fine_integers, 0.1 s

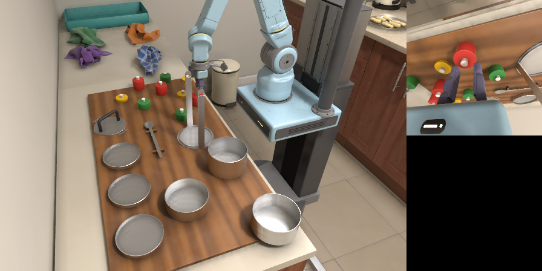R 380 -28 941, 0 0 -100, 0 100 0, 27. Base. Camera 730 971 1544, -27 -74 -62, -94 34 0
38017,-2826,94097,8,-31411,6,2684,0,0,0

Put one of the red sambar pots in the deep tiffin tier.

38256,-3322,94337,0,-31417,2,2685,-1,0,0
